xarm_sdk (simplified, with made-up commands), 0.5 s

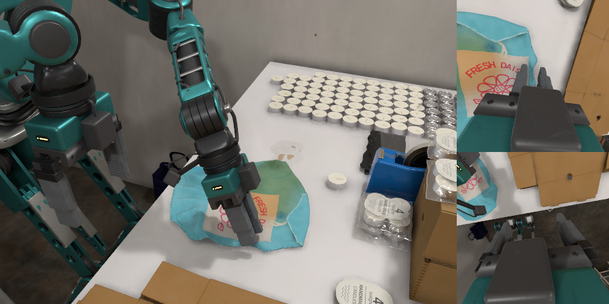R 433 -265 176, 9 -1 -100, 0 -100 1, 94. L 602 -119 26, 45 -16 -88, 7 -98 21, 25. Camera 747 -584 527, -30 76 -57, 93 37 1
right.set_servo_cartesian([433.3, -265.1, 176.3, 179.7, -5.1, 0.0])
right.set_gripper_position(850)
left.set_servo_cartesian([601.9, -119.0, 25.9, 166.6, -25.5, 9.8])
left.set_gripper_position(228)

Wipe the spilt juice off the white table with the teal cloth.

right.set_servo_cartesian([433.2, -265.1, 176.3, 179.7, -5.1, 0.0])
left.set_servo_cartesian([600.9, -114.3, 55.6, 167.0, -24.9, 10.1])
left.set_gripper_position(256)
